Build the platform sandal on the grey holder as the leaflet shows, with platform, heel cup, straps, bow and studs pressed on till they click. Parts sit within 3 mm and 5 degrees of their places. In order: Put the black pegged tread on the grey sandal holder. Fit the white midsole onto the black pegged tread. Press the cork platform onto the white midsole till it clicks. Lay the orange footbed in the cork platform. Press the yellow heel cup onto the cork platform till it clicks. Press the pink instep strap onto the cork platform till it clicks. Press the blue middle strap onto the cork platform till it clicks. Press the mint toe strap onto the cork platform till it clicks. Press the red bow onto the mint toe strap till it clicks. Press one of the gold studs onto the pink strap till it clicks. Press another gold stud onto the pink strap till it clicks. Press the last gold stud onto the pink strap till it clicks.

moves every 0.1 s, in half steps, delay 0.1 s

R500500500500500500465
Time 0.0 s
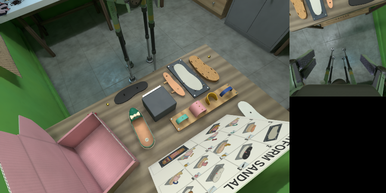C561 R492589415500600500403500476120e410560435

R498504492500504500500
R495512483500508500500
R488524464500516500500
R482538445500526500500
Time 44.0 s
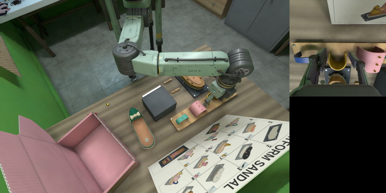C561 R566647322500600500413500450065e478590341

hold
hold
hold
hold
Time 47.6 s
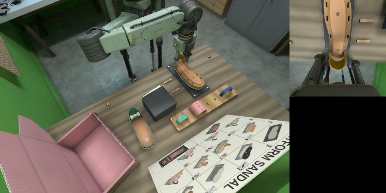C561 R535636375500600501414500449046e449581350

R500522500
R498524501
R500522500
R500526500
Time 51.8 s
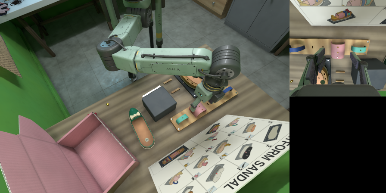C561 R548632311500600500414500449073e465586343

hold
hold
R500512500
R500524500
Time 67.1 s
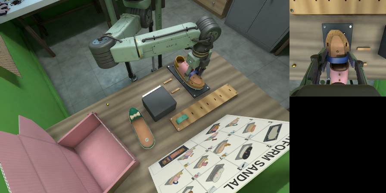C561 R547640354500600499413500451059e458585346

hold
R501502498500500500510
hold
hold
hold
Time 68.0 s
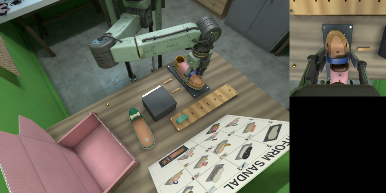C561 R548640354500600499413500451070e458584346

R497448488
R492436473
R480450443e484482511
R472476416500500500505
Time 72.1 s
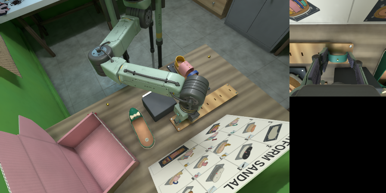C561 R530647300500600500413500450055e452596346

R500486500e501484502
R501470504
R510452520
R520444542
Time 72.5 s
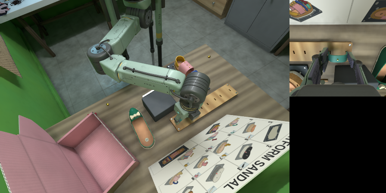C561 R530643301500600500413500450055e452593346

R534454567
R544474589e507476502
R548486596
R549486598
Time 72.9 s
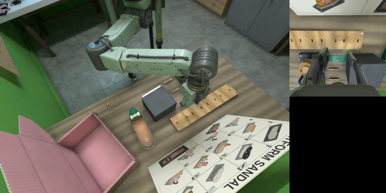C561 R537634316500600499413500450055e453588346

R549486600
R549488598e527482494
R545494593e534480495
R540502582
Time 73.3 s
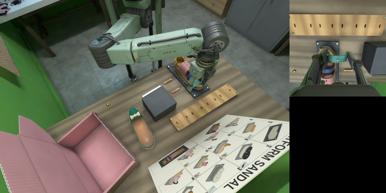C561 R547632337500600499413500450055e458585346

R526516553
R510524522
R504518505
hold
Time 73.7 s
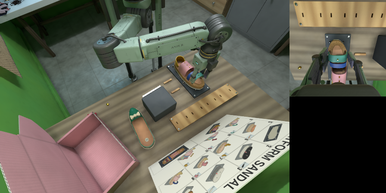C561 R552635347500600500413500450055e462584344

hold
hold
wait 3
R500504500
R499510498500502500500
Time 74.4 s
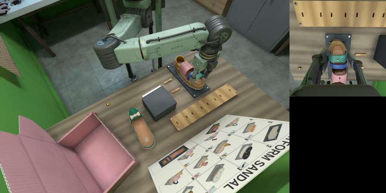C561 R552635347500600500413500450055e462585344

R500518500
R498522501
R500522500
R500520500
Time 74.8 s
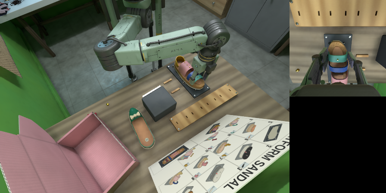C561 R552639347500600500413500451055e462586344

R500524500
R500528500
R499528498
R499526498
R499516498
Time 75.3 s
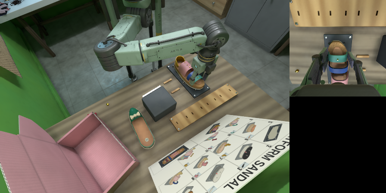C561 R552639347501600500413500451055e462587344

R500506500e501494502
R500502500
hold
hold
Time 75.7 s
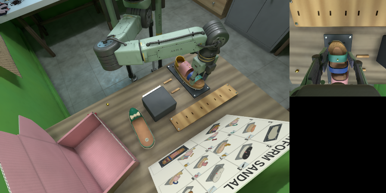C561 R552639347500600500413500451055e462586344

R499502498501500502510
hold
hold
hold
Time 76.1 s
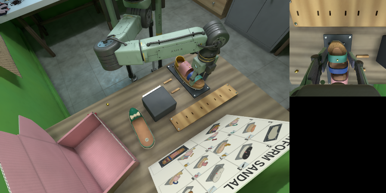C561 R552640347500600500413500451062e462586344

hold
hold
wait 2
R500486500
R498470501
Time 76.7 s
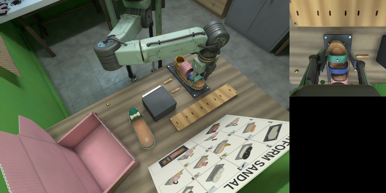C561 R552639347500600500413500451065e462586344

R491444498
R478426496500502500500
R451430487500504500500e456470521
R421450479500506500500e432480530
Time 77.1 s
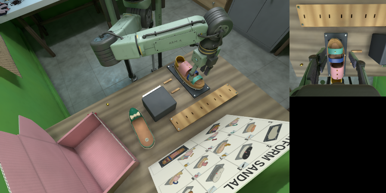C561 R549627346500600500413500451065e461582345

R404478476502508499500e414502535
R397498473502508499500e408512541
R394508472501508502500e406492556
R394510472501508502500e411490561
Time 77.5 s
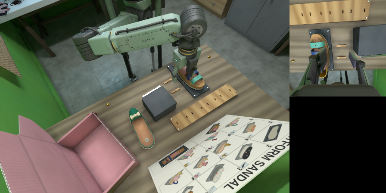C561 R528623341501600500410501456065e443581353

R392510473501510502500e417506559
R395510474500510500500e426524554
R395512474498508501500e431504565
R395510474499508502500e439486571
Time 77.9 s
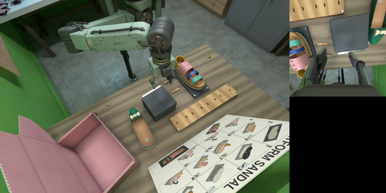C561 R506625335501600500407501462065e425582365

R394508472501508502500e446494567
R394510470501508502500e452516557
R394510470500506500500e457522554
R394510472500506500500e465500558
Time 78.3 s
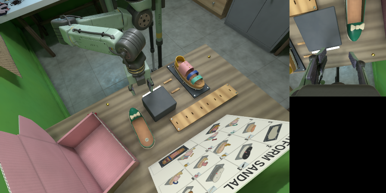C561 R483627328500600500405500468065e413583379

R397510473501506502500e473482558
R396510469499506502500e476494548
R398512471498506501500e479510537
R394514470498508501500e481514535
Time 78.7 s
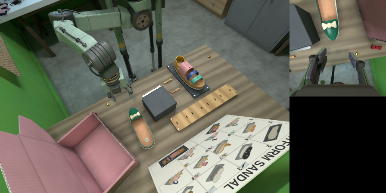C561 R461629322500600500404500472065e406583391

R396516471501508502500e485514527
R399518473501508502500e488518518
R398520471499508502500e490518515
R398522471498508501500e493516510
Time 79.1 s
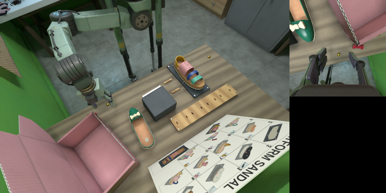C561 R438633316500600501403500477065e402586397

R412532475498508501500
R430542480501506502500
R459542487501504502500
R486534494
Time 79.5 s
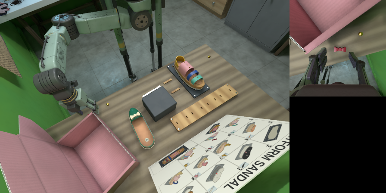C561 R420640311500600501402501482065e401591398

R499518498
hold
hold
hold
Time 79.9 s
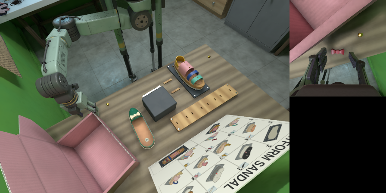C561 R420643311500600500402500483065e400594398

hold
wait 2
R501512502
R501522502
R498528501e497508505
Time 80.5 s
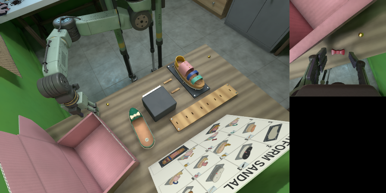C561 R420645311500600500402500483065e400594398

R498526501
R500522500
R500514500
R500506500
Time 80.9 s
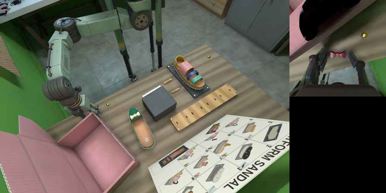C561 R420650311500600500402500483065e400596399

hold
R500500500500500500468
hold
hold
hold
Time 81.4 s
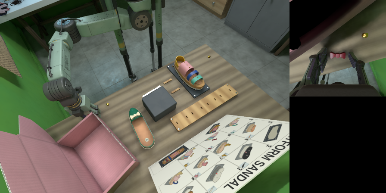C561 R420650311500600500402500483061e400597399

R502502499
hold
hold
R500502500
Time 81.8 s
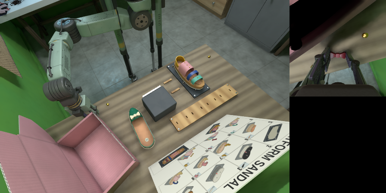C561 R420650311500600500402500483045e400597399

hold
hold
hold
hold
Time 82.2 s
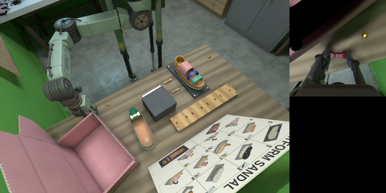C561 R420650311500600500402500483045e400597399

R502488501
R507472504500498500500
R532458512498494501500
R560454522500488500500e502474506
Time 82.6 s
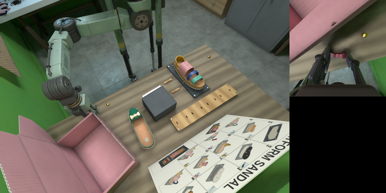C561 R420648311500600500402500482045e400596399

R584460530500482500500e504470501
R597466535502480499500e505478496
R604470537502480499500e505486490
R604472537501480498500e508484485
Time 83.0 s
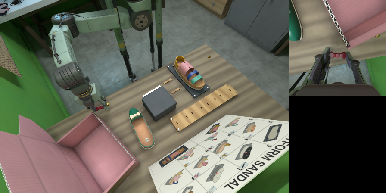C561 R437639317499600499404499471045e400590399

R602474537501480498500e511482480
R604472537501480498500e515480473
R605472534500482500500e519478465
R605476532500482500500e524476460
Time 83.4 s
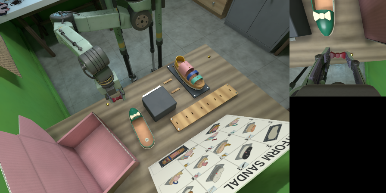C561 R459633326500600500410500457045e403586395

R605478532501484498500e530480452
R609480531501486498500e535480446
R608482527501488498500e542472444
R607484526500490500500
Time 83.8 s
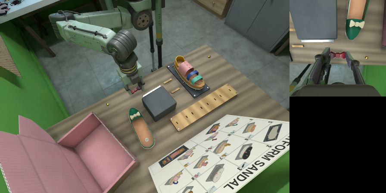C561 R481628333500600500415499447045e409581385

R609484525500490500500
R609488523499492498500
R610490523501494498500e570472438
R610490521501494498500e577468443
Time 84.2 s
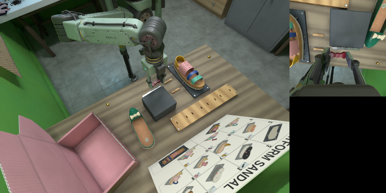C561 R504625338499600499419499441045e422575372

R607490519e582492437
R612492520499496498500e590514429
R609498519500502500500e593502440
R607502517500510500500e597490454
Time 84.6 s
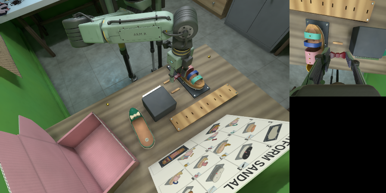C561 R528623343500600500421500438045e440573358

R598514514499518498500e589514456
R586526511499522498500e578524461
R552534506499516498500e543520477
R524532504
